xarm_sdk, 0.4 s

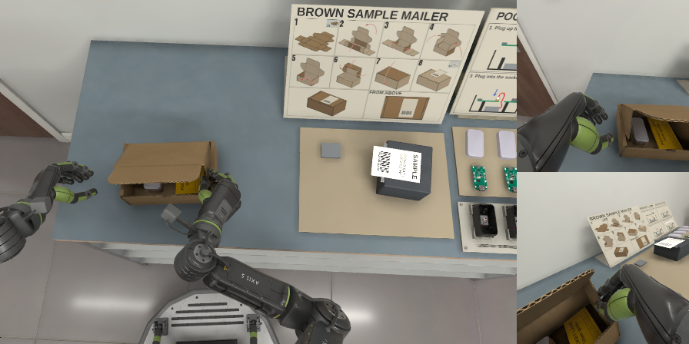R 469 -85 124, 69 34 -65, 53 -84 13, 0, tips 15 36 124, 21 54 127, 4 48 123, -12 45 121, -27 49 109. L 455 175 152, 21 -55 -81, -94 -33 -2, 26, tips 15 -26 125, 21 -67 125, 4 -67 125, -12 -68 121, -27 -70 109. Base. Camera 187 -185 1014, 31 -1 -95, -4 -100 0
right.set_servo_cartesian([468.6, -84.7, 123.6, 169.0, -48.9, 40.7])
right.set_gripper_position(3)
right.move_thumb(14.5, 35.5, 124.4)
right.move_index(21.1, 54.1, 126.7)
right.move_middle(4.2, 47.5, 123.5)
right.move_ring(-12.0, 45.3, 121.1)
right.move_little(-27.2, 48.8, 108.8)
left.set_servo_cartesian([455.1, 175.0, 152.4, -178.8, -35.8, -71.4])
left.set_gripper_position(228)
left.move_thumb(15.3, -26.4, 124.6)
left.move_index(21.0, -67.5, 125.5)
left.move_middle(4.0, -66.9, 125.4)
left.move_ring(-12.3, -68.0, 121.5)
left.move_little(-27.2, -70.3, 109.5)
base.move(0.0, 0.0, 0.0)

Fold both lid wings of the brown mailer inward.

right.set_servo_cartesian([468.5, -80.5, 121.9, 169.3, -48.6, 41.5])
right.set_gripper_position(0)
right.move_thumb(11.3, 50.1, 119.2)
right.move_index(20.1, 41.9, 122.6)
right.move_middle(4.2, 47.1, 123.3)
right.move_ring(-12.0, 45.1, 121.1)
right.move_little(-27.3, 48.7, 108.8)
left.set_servo_cartesian([477.4, 172.1, 164.8, -176.3, -27.3, -97.5])
left.set_gripper_position(230)
left.move_thumb(15.3, -25.7, 124.7)
left.move_index(21.1, -68.1, 125.6)
left.move_middle(4.0, -67.0, 125.5)
left.move_ring(-12.3, -67.9, 121.3)
left.move_little(-27.3, -70.4, 109.5)
base.move(0.0, -0.1, 0.0)
